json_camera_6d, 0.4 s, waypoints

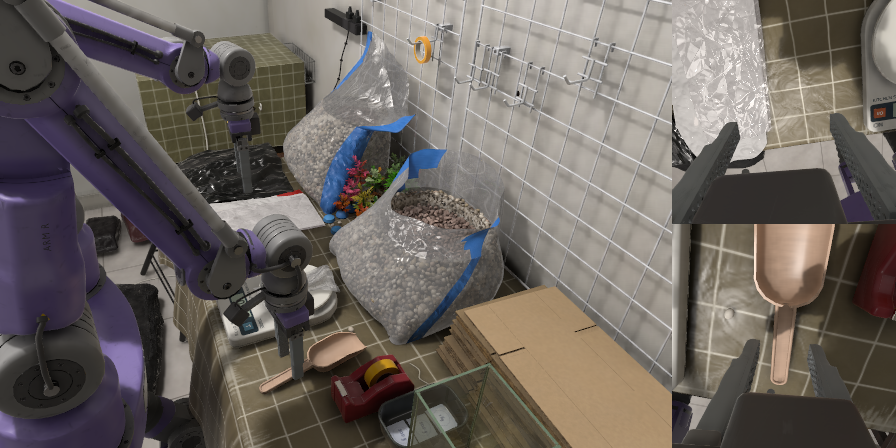R -76 226 835, 0 83 56, 50 49 -72, 42. L -194 -100 1063, 0 82 57, 29 54 -79, 80. Camera 704, 0 -83 -56
{"right": {"position": [-0.076, 0.226, 0.835], "rotation": [0.866, -0.284, 0.412, 0.501, 0.488, -0.715], "gripper": 0.042}, "left": {"position": [-0.194, -0.100, 1.063], "rotation": [0.956, -0.163, 0.245, 0.295, 0.543, -0.786], "gripper": 0.080}}

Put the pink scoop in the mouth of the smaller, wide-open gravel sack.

{"right": {"position": [-0.074, 0.254, 0.857], "rotation": [0.870, -0.279, 0.407, 0.493, 0.488, -0.720], "gripper": 0.042}, "left": {"position": [-0.194, -0.100, 1.063], "rotation": [0.956, -0.163, 0.246, 0.295, 0.543, -0.786], "gripper": 0.080}}
